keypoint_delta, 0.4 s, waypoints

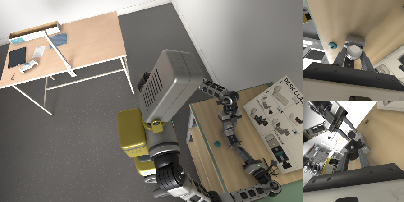R 365 1033 270, -39 20 90, 77 61 19, 30. L 331 1029 403, 10 91 -41, 97 0 24, 44. Base. Camera 1106, -10 86 51, 99 11 0

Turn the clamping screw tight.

R494495498494513499530504508 L500500500490500497510500503 B500500500
